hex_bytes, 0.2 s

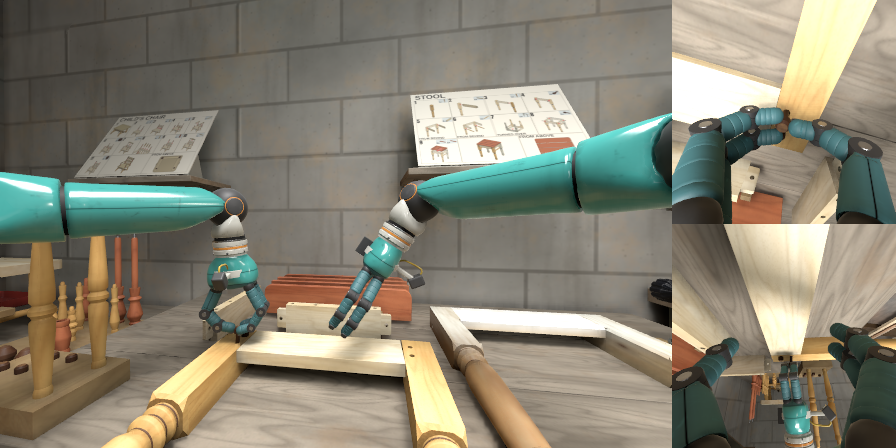R 18 161 447, -54 84 8, -14 0 -99, 97, tips 0 -58 145, 12 56 147, -12 57 147. L -184 207 463, 7 100 3, -99 7 -7, 4, tips 0 13 129, 12 -9 131, -12 -8 130. Base. Head 12 0. Camera 958, 0 1 100, 100 0 0

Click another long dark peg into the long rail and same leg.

80080080080080080037D800800800800800800800800800800800800800800800FFF8007F37F3800800800800800800800800800800800
